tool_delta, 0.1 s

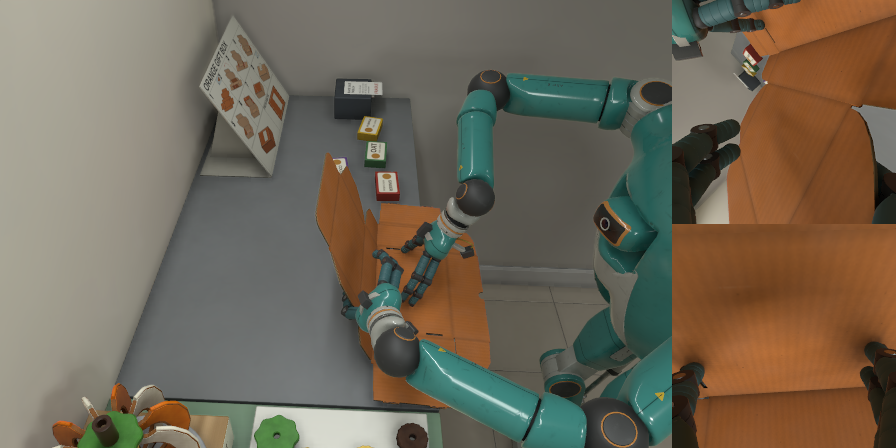R 156 899 833, -48 88 -2, -5 -5 -100, 126, tips 0 -78 144, 12 76 146, -12 75 147. L 55 782 712, -16 32 93, -66 67 -34, 75, tips 0 47 146, 12 -45 147, -12 -46 147. Base. Camera 920, 0 67 74, 100 0 0

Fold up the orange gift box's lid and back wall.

R509498511499502499494t500507503i500498501m500499500 L524475490504511539497t500496500i500500500m500500500 B500500500
